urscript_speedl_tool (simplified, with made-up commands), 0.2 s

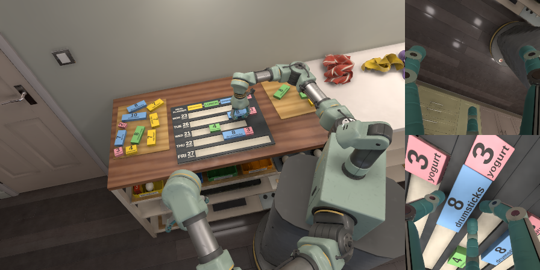R 94 1004 895, -1 100 3, 16 3 -99, 48, tips 0 -54 147, 18 10 147, -18 10 146. L -98 752 244, 0 100 0, 40 0 92, 142, tips 0 82 147, 71 -41 147, -71 -41 147. Base. Camera 1041, -8 79 61, 99 10 0

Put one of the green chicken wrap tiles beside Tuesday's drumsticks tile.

right: speedl(in_tool([0.024, -0.012, -0.063, 0.00, 0.00, -0.05]), a=5)
right: rq_move(169)
right: set_thumb([0.000, 0.000, 0.000])
right: set_index([0.000, 0.000, 0.000])
right: set_middle([0.000, 0.000, 0.000])
left: speedl(in_tool([0.000, 0.000, 0.000, 0.00, 0.00, 0.00]), a=5)
left: rq_move(0)
left: set_thumb([0.000, 0.000, 0.000])
left: set_index([0.000, 0.000, 0.000])
left: set_middle([0.000, 0.000, 0.000])
set_base([0.000, 0.000, 0.00])
